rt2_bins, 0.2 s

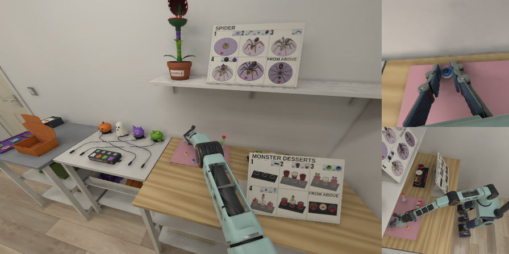R 886 221 35, 73 6 -68, 7 -100 0, 23. Base. Head 5 31. Camera 10 143 697, 85 7 -52, 9 -100 0

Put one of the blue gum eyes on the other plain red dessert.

0 124 123 143 128 129 126 220 128 128 128 128 128
